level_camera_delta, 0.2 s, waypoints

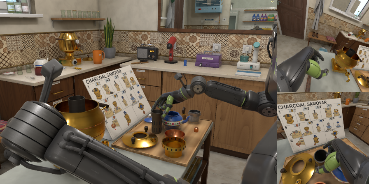R 93 411 1059, -58 77 -27, -43 -1 90, 52, tips 14 1 125, 15 93 126, 6 43 74, -10 40 66, -22 39 60. L -197 241 481, 19 58 79, 97 0 -23, 20, tips 15 -22 124, 15 -71 125, 6 -43 74, -10 -40 66, -21 -39 59. Base. Camera 1279, 0 28 96, 100 0 0

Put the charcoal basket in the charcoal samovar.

R500500501499500499497t501505500i500495500m500500500r500500500l501500500 L500500500500500500499t500500500i500500500m500500499r500500500l500500499 B500500500
